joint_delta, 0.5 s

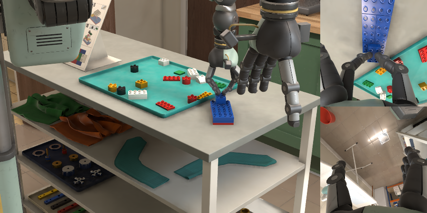R joints 3 130 -12 106 -70 36 17, 383 -551 345, 0 0 -100, 0 100 0, 126, tips 0 -75 145, 23 74 147, 0 74 147, -23 74 147. L joints 90 21 -110 75 -71 5 127, 596 143 70, -1 1 -100, -95 31 2, 3, tips 0 11 145, 23 -102 129, 0 -10 146, -23 -101 130. Torso joints 819. Base. Camera -42 -1297 702, 26 88 -40, 96 -29 -1

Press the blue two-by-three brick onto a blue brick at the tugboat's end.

R491501506496501501502500 L482490485476524499489501t500499500i500497497m500499502r500497497 B500500500
